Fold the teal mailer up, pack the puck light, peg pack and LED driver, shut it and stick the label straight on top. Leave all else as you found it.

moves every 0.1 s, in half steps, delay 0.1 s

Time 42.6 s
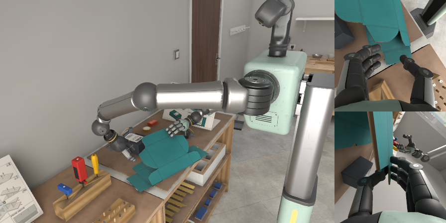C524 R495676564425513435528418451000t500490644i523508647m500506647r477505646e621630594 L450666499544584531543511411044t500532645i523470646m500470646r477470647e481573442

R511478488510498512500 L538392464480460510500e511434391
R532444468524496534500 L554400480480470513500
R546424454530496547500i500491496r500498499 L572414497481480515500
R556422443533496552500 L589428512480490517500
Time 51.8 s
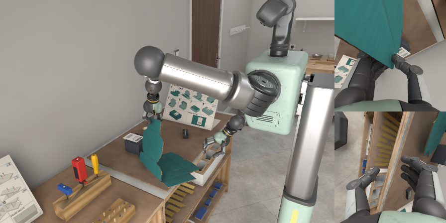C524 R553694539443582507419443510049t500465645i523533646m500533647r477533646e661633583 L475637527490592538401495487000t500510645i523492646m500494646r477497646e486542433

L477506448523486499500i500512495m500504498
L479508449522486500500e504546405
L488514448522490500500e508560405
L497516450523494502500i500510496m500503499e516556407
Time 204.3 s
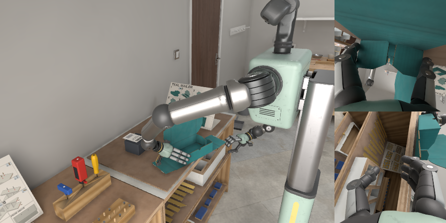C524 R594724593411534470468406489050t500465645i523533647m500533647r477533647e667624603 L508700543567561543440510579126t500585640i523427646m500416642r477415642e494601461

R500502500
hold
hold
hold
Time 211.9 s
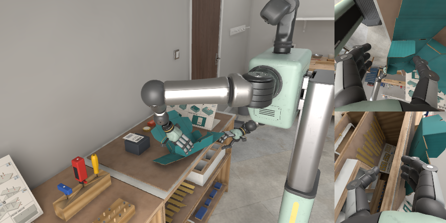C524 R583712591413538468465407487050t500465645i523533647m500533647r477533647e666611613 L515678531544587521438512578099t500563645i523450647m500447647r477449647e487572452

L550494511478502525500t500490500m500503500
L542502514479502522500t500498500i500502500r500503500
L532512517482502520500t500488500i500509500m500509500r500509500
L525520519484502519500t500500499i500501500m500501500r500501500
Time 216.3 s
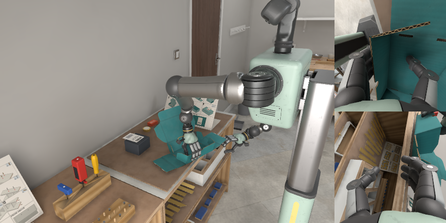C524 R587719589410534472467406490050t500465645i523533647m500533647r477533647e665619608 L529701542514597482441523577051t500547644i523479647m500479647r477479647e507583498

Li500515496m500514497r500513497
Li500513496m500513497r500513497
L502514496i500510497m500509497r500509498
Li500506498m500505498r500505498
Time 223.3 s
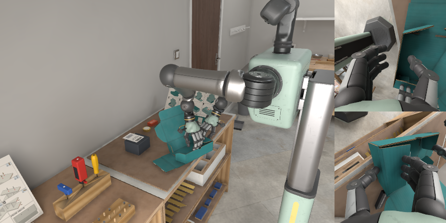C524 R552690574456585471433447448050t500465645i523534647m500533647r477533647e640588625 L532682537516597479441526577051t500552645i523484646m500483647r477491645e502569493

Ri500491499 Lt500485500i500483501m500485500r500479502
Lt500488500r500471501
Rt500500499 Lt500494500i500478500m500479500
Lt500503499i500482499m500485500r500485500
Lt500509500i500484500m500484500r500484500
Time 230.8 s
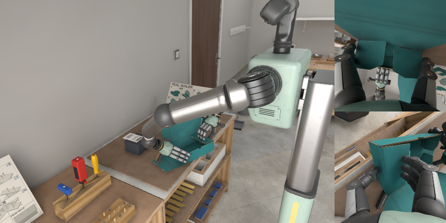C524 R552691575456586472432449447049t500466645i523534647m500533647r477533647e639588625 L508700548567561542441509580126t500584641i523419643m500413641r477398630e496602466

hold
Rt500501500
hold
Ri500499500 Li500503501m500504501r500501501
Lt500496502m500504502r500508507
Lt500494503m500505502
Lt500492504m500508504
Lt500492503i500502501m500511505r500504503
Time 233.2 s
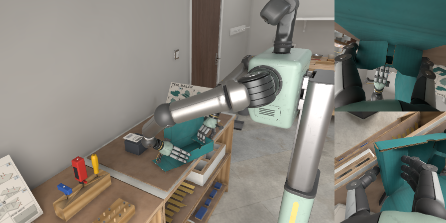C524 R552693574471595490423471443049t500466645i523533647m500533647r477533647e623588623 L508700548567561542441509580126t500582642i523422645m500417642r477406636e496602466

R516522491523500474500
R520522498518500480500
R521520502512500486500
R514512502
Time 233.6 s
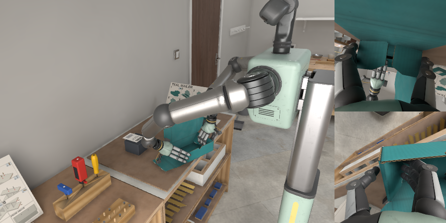C524 R556698572491599508419498441050t500466645i523533647m500533647r477533647e602589615 L508700548567561542441509580126t500581642i523422645m500417643r477406636e496602466

Ri500499499
R504500499
hold
Rt500501500i500499500m500498500r500498500
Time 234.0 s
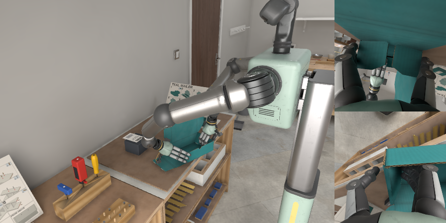C524 R557699573492599510419500441050t500466645i523533646m500533647r477533647e601590615 L508700548567561542441509580126t500582642i523422645m500417643r477406636e496602466

R503502498502502499500t500505500i500500501m500495500r500494500
Ri500501501
R502502496500502500500m500501500r500498499
Rt500505500m500502500r500501499
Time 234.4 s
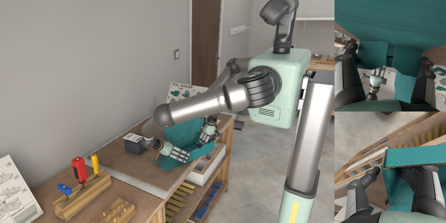C524 R557700573493599510419500442045t500468645i523533647m500531647r477530647e601590614 L508700548567561542441509580126t500582642i523422645m500417643r477406636e496602466

Rt500505500m500502500
hold
Rt500505500
Rt500505500
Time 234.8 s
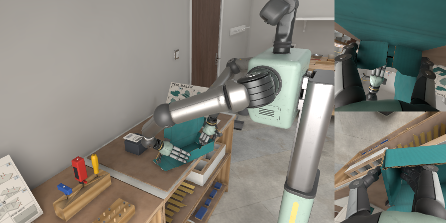C524 R557700572493599510418500442042t500473645i523534647m500533647r477531646e601590614 L508700548567561542441509580126t500582642i523422645m500418643r477406636e496602466

hold
Rt500504500r500501500
Rt500504500
Rt500504500
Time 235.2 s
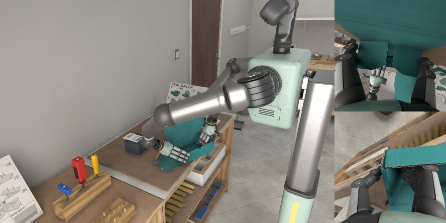C524 R557700572493599510418500442037t500478645i523534647m500533647r477531646e601590614 L508700548567561542441509580126t500582642i523422645m500418643r477406636e496602466

Rt500504500
Rt500504500
Rt500504500
R502500499t500503499i500497499m500498500r500499500
Rt500508497i500494499m500494499r500495500
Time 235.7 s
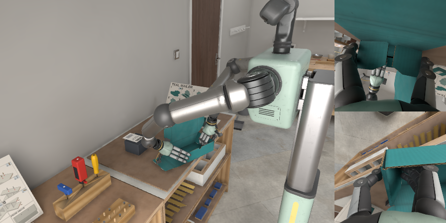C524 R557700572493599510418500442033t500482645i523534647m500533647r477532646e601590614 L508700548567561542441509580126t500582642i523422645m500418643r477406636e496602466

Rt500513494i500490498m500491498r500492499
Rt500514494r500492499
Rt500514494i500492499m500492499r500493499
Rt500513495r500494499
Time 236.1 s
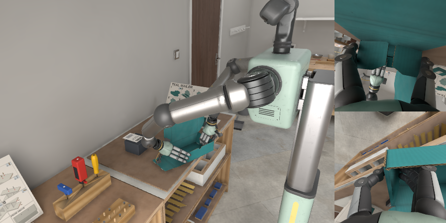C524 R557700573493599510418500442022t500487643i523528645m500527645r477526646e601590614 L508700548567561542441509580126t500582642i523422645m500417643r477406636e496602466

Ri500495500m500495500
Rt500512496m500495500r500495499
Ri500496500m500495499
Rt500512495i500496499r500495499
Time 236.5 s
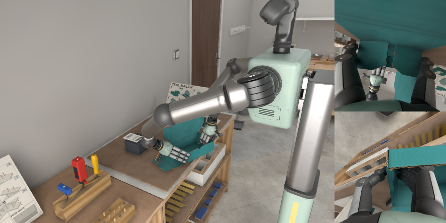C524 R558700573494599510418500443016t500490643i523524646m500523646r477523645e601590614 L508700548567561542441509580126t500582642i523422645m500417643r477406636e496602466

Rt500512495i500496499m500495499
Rt500512495r500495499
Ri500497500
Rt500512495
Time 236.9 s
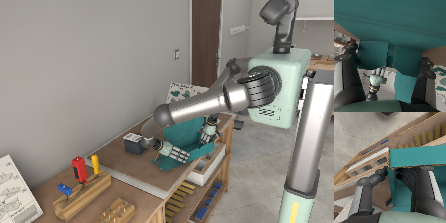C524 R558700573494599510418501443011t500491643i523522645m500521645r477520645e601590614 L508700548567561542441509580126t500582642i523422645m500417643r477406636e496602466

Ri500497500m500497499
Rt500512495m500497499r500496499
Rm500496499 Lt500498501m500499500
Lt500499500m500499500
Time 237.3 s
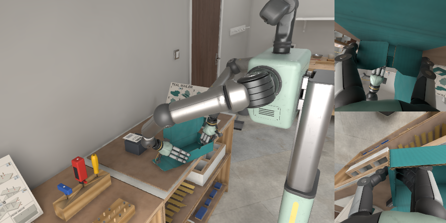C524 R558700573494599510418501443010t500492643i523521645m500520645r477520645e601590614 L508700548567561542441509580126t500582642i523422645m500417643r477406636e496602466

Rt500512495i500497500r500496499 Lt500501500
Rm500496499r500495499 Lt500501500i500499500m500502501
Lt500501500i500498499m500502501
Rt500511495i500497499m500496499r500495499 Lt500501499m500502500
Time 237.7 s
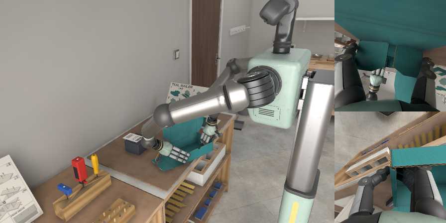C524 R558700573494599510418501442006t500494643i523519645m500519645r477518645e601590614 L508700548567561542441509580126t500585640i523421645m500413641r477406636e496602466

Rm500496499 Lt500504497i500496497m500498498
Rr500495499 Lt500509493i500492494m500493494r500497497
Lt500509491i500487490m500488489r500494495
Rt500509497i500497500 Lt500511489i500485489m500488489r500494495
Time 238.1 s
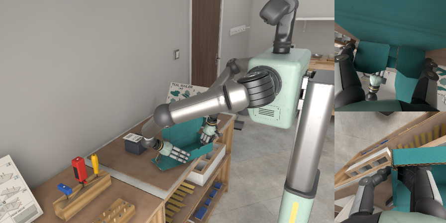C524 R557700572493599510418500442005t500496642i523519645m500518645r477518645e601590614 L508700548567561542441509580126t500590637i523416641m500409637r477405635e496602465

Rt500505498i500499500m500497499r500497499 Lt500513487i500484490m500489491r500495496
Ri500498500 Lt500510491i500490494m500493496r500497497
Rt500506498i500497500r500496499 Lt500506495i500494496r500498498
Rt500509496i500495499m500494499r500493498 L497498495t500498503i500503501m500505503r500501500
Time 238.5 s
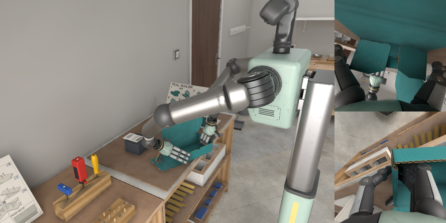C524 R557700572493599510418500442005t500496643i523520646m500519645r477518646e601590614 L508700548567561542441509580126t500601626i523399630m500398629r477399630e496602465

R502500499t500516491i500491497m500490497r500490496 L482494485t500493506i500508504m500512507r500506503
R500502497r500489496 L470492475t500489509i500511506m500513507r500509505
R500502497t500517491i500491497m500489497r500489496 L471490466t500488510i500511507m500510506r500511506
R499502498 L485486462t500489509i500511508m500510507r500510507
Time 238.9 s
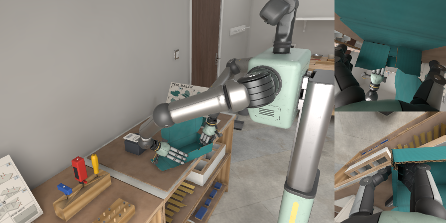C524 R557701572493599510418500442004t500496643i523519646m500518645r477517645e601590614 L504699544567561542441509580126t500595631i523408635m500409636r477406634e495601464

Rt500517490i500491497 L499480457t500490508i500512508m500510508r500511508
Rt500520488i500489497m500488496r500487496 L512470455498500504500t500489507i500512507m500511507r500510507
Rt500523486i500487496m500486495r500486495 L520456459492502513500t500488507i500512506m500511506r500511507
Rt500524484i500486495m500485494r500485494 L523448467488502521500t500487506i500511504m500512504r500511506
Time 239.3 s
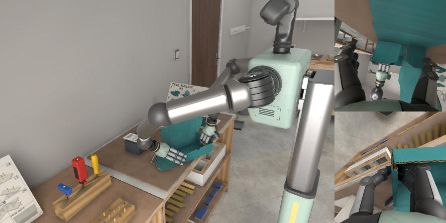C524 R557701572493599510418500442003t500496643i523518646m500518646r477517645e601591614 L504694535565564542440509580126t500584640i523421643m500421644r477418642e491596455

Ri500487495 L526444474487502524500t500490504i500509503m500512502r500511504e480432465
L527448486485504523500t500492502i500509501m500510501r500512502
Rm500486495 L526456506482504527500t500495501i500509501m500509500r500511501
L529462524480504531500t500496500i500510500m500509500r500510500
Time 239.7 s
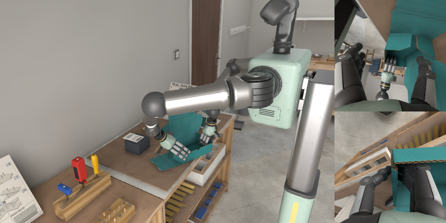C524 R557701572493599510418500442003t500496643i523518646m500517645r477517645e601591614 L509683531552579533440506580120t500572645i523433647m500435647r477432647e487582445

L528470536480502534500t500495500i500510500m500510500r500510500
L528474544480502534500t500492500i500511500m500511500r500510500
L526478543479504532500t500490500i500511500m500512500r500511500
L523484540482504530500t500489500i500512500m500512500r500511500
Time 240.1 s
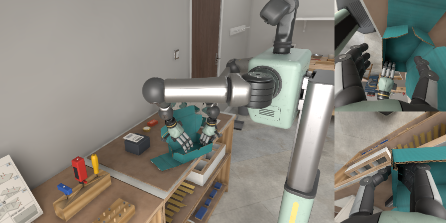C524 R557701572493599510418500442003t500496643i523518646m500517645r477517645e601591614 L514678539532593519441503580102t500566645i523445647m500447647r477444647e488573457

L521494534487502524500t500490500i500511500m500511500r500511500
L520502528490500517500t500491500i500511500m500511500r500511500
L516506526492500516500t500491500i500512500m500512500r500511500
L514508524492502516500t500490500i500510500m500505500r500511500
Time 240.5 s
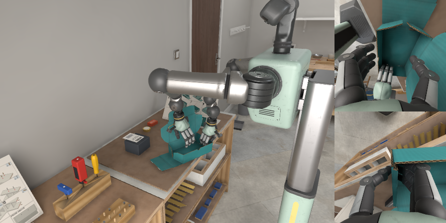C524 R557701572493599510418500442003t500496643i523518646m500517645r477517645e601591614 L518677546516598510441502581078t500555646i523458647m500460647r477457647e492568474

L516510523492502516500t500489500i500505500m500505500r500505500
L514510524492502516500t500488500i500504500m500503500r500505500
L514510524490502514500t500489500
L514508520492500513500t500490500
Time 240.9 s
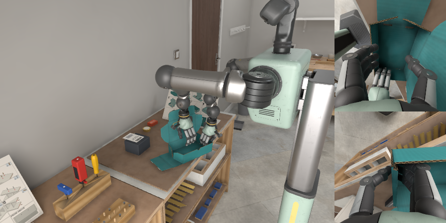C524 R557701572493599510418500442003t500496643i523518646m500517645r477517645e601591614 L521679551505600503442501582060t500544646i523466647m500466647r477465647e498569487

L510504510496500508500t500496499i500503499m500503499r500504499
Lt500499500i500501500m500501500r500501500
Lt500498500
Lt500493499i500502500m500502500r500502500
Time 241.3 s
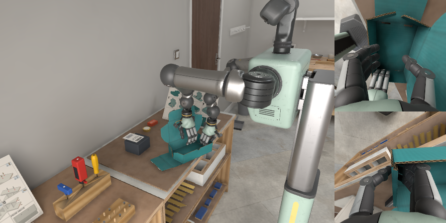C524 R557701572493599510418500442003t500497643i523518646m500517645r477517645e601591614 L522681554500600500442501582052t500538645i523468646m500468646r477468647e503569494

Lt500497500i500499500m500499500r500499500
Rt500523486 Lt500499500i500498500m500498500r500498500
Rt500519489i500490497m500488496r500487495 L503494498499480496500t500505500i500494500m500494500r500494500
Rt500516491i500492497m500490496r500489496 L507488500499450488500t500508500i500491500m500491500r500491500
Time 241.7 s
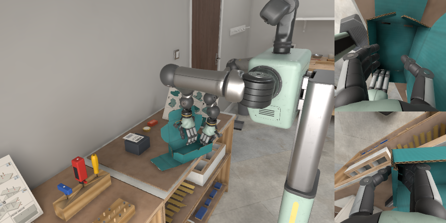C524 R557701572493599510418500442003t500496643i523518646m500517645r477517645e601591614 L523680554502600500437501578051t500535645i523466647m500466647r477466647e502570493

Rt500514493i500493498m500491497r500490497 L510486503498434484500t500511500i500489500m500489500r500489500
Rt500512494i500494498m500492497r500491497 L513488505499432481500t500512500i500488500m500488500r500488500e487522478
Rt500511495m500493498r500492498 L518494515499434481500t500513500i500488500m500488500r500488500e491528484
Ri500495499r500492497 L525502529499432481500e499536496
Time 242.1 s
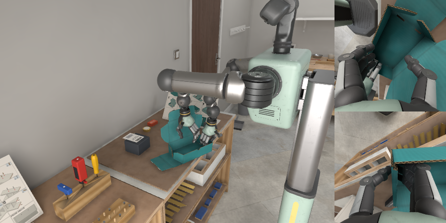C524 R557701572493599510418500442004t500496643i523518646m500518645r477517645e601591614 L525678555513599502410511543073t500545645i523455647m500455647r477455647e500573490

Rt500510495 L529508541499432481500
Rm500494498r500493497 L532510546499434481500
L528514544498436484500
L524514542500440486500
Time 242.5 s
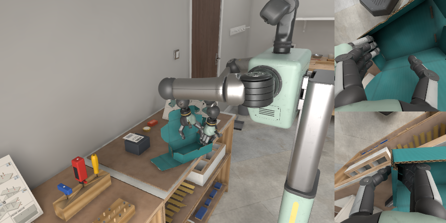C524 R557701572493599510418500442004t500496643i523519646m500518646r477517645e601591614 L531680565525596510404525493086t500552645i523449647m500449647r477449647e500582489

Rt500509496r500493498 L520516535500450486500
L517520532499460488500i500499500m500496500
L516522537501462492500
L519526541501464494500i500486500m500499500
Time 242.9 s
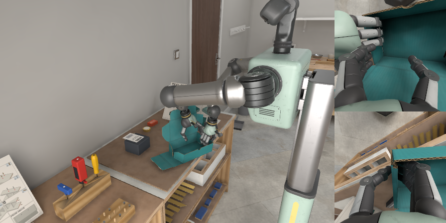C524 R557701573492599508418498443004t500496643i523519646m500518646r477518645e603591615 L533683572530593519415535461087t500553645i523462647m500448647r477449647e502590489

L517520525499476496500i500481500
L505506507500488500500i500492499
Li500500499
Li500503500
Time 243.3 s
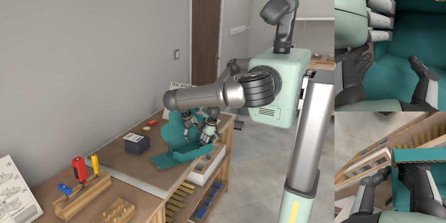C524 R557701572493599509418499443004t500496644i523519646m500518646r477517645e601591614 L536687577530593523423538448087t500553645i523445647m500448647r477449647e504595490

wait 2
Li500501500
hold
L499498496
hold
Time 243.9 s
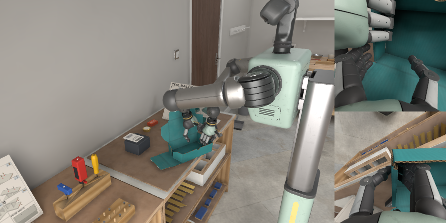C524 R557701572493599510418500442004t500496644i523519646m500518646r477517645e601591614 L536687577529593523423537448087t500553645i523448647m500448647r477449647e504595490

hold
L500514497
L500530497
L499532496
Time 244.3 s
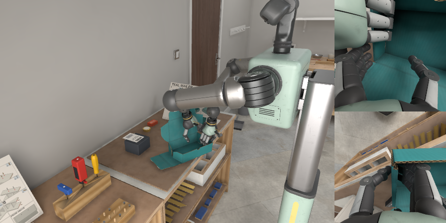C524 R557701572493599510418500442004t500496644i523519646m500518646r477517645e601591614 L535688576529593523423537448087t500553645i523448647m500448647r477449647e505596490

L498522497
L498518494
L497516492
L496520491m500502500
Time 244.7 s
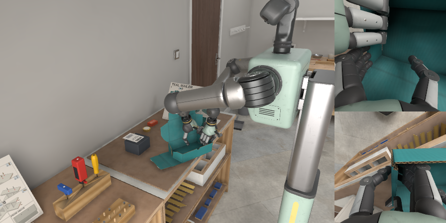C524 R557701572493599510418500442004t500496644i523519646m500518646r477517645e601591614 L535693576530592524423538449089t500553645i523446646m500446647r477449647e506598490

L496522491i500504501
L494522492i500506502m500506501
L493524490i500509502m500509501
L496522491i500511503m500511502
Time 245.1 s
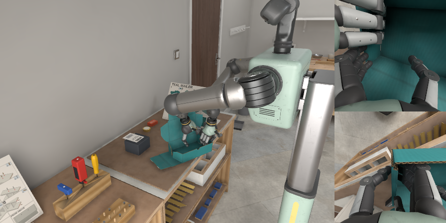C524 R557701572493599510418500443004t500496644i523519646m500518646r477517645e601591614 L534694576532591525424541449095t500553645i523441645m500441645r477448647e505600489

Li500514503m500514502
Li500516503m500516502
Li500518503m500518502
Li500519503m500519502
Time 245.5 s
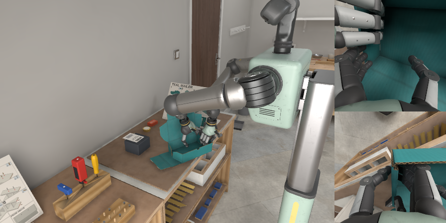C524 R557701572493599510418500443004t500496644i523519646m500518646r477517645e601591614 L533695575533591525424542450096t500553645i523440645m500440646r477448647e505600488

Li500520503m500520501
Li500521503m500521501
L497522492i500522503m500522501
L496524491i500523502m500522501
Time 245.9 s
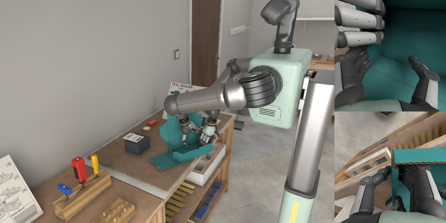C524 R557701572493599510418500443004t500496644i523519646m500518646r477517646e601591614 L534694576534591526424542450093t500553645i523442646m500442646r477448647e505600488

L495528489i500523502m500522501
Li500524501m500523500
Li500525501m500524500
R500500497 Lm500525500
